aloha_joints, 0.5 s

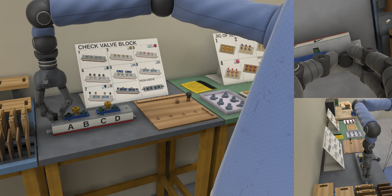R joints 100 0 -99 74 -84 12 113, 814 189 79, 0 0 -100, 64 77 0, 14, tips 0 -19 177, 15 16 178, -15 19 178. Torso joints 640. Camera -52 579 520, 65 -65 -39, -71 -70 0
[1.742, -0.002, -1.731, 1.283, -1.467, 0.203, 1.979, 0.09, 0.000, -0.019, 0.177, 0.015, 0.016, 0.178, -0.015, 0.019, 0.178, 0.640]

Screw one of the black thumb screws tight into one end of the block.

[1.742, -0.004, -1.730, 1.282, -1.468, 0.205, 2.547, 0.15, 0.000, -0.024, 0.177, 0.015, 0.021, 0.178, -0.015, 0.024, 0.179, 0.639]
